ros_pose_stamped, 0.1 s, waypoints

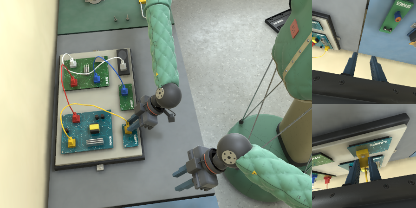R 801 179 81, 66 0 -75, 0 100 0, 21. L 677 469 213, 65 0 -76, 0 100 0, 32. Base. Camera 786 827 1131, -7 -57 -82, -99 13 -1
right_pose: {position: {x: 0.8007, y: 0.1791, z: 0.0814}, orientation: {x: 0.000, y: 0.936, z: 0.002, w: 0.353}}
right_gripper: {position: 0.0208}
left_pose: {position: {x: 0.6773, y: 0.4688, z: 0.2132}, orientation: {x: -0.002, y: 0.939, z: -0.001, w: 0.344}}
left_gripper: {position: 0.0318}
base: {forward: 0.0000, left: 0.0000, turn_left: 0.000}

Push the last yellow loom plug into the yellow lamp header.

right_pose: {position: {x: 0.8004, y: 0.1793, z: 0.0633}, orientation: {x: 0.000, y: 0.939, z: 0.001, w: 0.343}}
right_gripper: {position: 0.0000}
left_pose: {position: {x: 0.6774, y: 0.4693, z: 0.2131}, orientation: {x: -0.003, y: 0.939, z: 0.000, w: 0.344}}
base: {forward: -0.0001, left: 0.0001, turn_left: 0.000}
